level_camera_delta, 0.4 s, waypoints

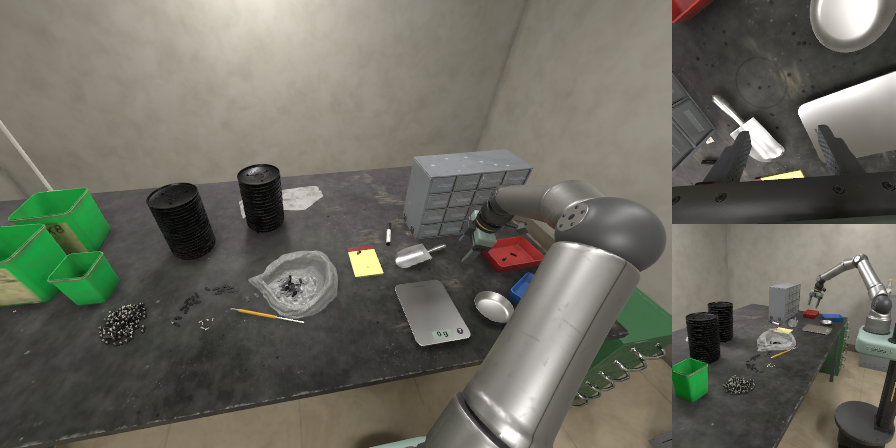R 402 611 619, -11 97 20, -19 17 -97, 70. Base. Camera 790, 0 64 77, 100 0 0

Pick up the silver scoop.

R484566614513443499500
